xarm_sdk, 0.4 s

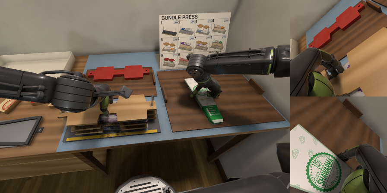R 451 -374 24, -1 1 -100, -7 -100 -1, 96, tips 15 -12 123, 23 102 125, 6 106 125, -10 41 66, -21 39 59. L 397 73 113, 2 0 -100, -100 9 -2, 40, tips 14 -14 124, 24 -69 125, 6 -69 125, -10 -43 56, -22 -42 51. Base. Head -10 49. Camera 99 -15 494, 64 -12 -76, -18 -98 0
right.set_servo_cartesian([450.8, -373.8, 23.8, -179.4, 0.4, -4.1])
right.set_gripper_position(850)
right.move_thumb(15.3, -12.4, 122.9)
right.move_index(23.4, 102.0, 125.5)
right.move_middle(6.1, 106.2, 125.2)
right.move_ring(-10.2, 40.7, 66.2)
right.move_little(-21.5, 38.9, 59.5)
left.set_servo_cartesian([396.8, 72.6, 112.5, -179.0, 0.0, -94.9])
left.set_gripper_position(353)
left.move_thumb(14.4, -14.3, 124.3)
left.move_index(23.8, -69.2, 125.3)
left.move_middle(5.6, -69.1, 125.1)
left.move_ring(-10.2, -42.7, 56.0)
left.move_little(-21.9, -41.7, 50.8)
base.move(0.0, 0.0, 0.0)
head.move(-10.3, 49.2)

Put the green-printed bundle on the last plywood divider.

right.set_servo_cartesian([450.5, -374.2, 23.1, -179.3, 0.3, -4.1])
right.set_gripper_position(819)
right.move_thumb(15.3, -2.4, 123.9)
right.move_index(23.4, 99.0, 125.5)
right.move_middle(6.1, 101.3, 125.2)
right.move_ring(-10.2, 40.7, 66.4)
right.move_little(-21.2, 38.9, 59.5)
left.set_servo_cartesian([396.5, 72.1, 112.5, -179.0, 0.0, -94.9])
left.set_gripper_position(222)
left.move_thumb(15.4, -34.1, 121.4)
left.move_index(22.8, -60.0, 123.3)
left.move_middle(6.3, -58.9, 121.9)
left.move_ring(-10.6, -42.2, 55.7)
left.move_little(-21.2, -40.9, 51.5)
base.move(0.1, 0.0, 0.0)
